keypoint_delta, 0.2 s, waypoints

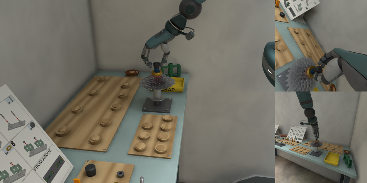R 50 357 964, -3 98 18, -100 -3 1, 27, tips 16 26 123, 23 68 124, 6 68 124. Base. Camera 533, -2 44 90, 100 5 0

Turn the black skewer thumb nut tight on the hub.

R506504485486493533496494519t499496501i501503501m500503501 B500500500
